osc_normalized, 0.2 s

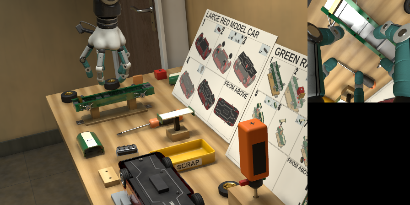R 513 239 150, -14 13 -98, 99 -6 -15, 82, tips 0 -49 147, 46 -15 147, 29 40 147, -28 40 147, -46 -15 147. Base. Camera 482 -1202 628, 10 92 -38, 98 -15 -11

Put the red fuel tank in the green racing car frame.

[0.002, 0.000, -0.001, 0.005, 0.000, 0.000, -0.04, 0.000, 0.000, 0.000, 0.000, 0.000, 0.000, 0.000, 0.000, 0.000, 0.000, 0.000, 0.000, 0.000, 0.000, 0.000, 0.012, 0.184, 0.035]
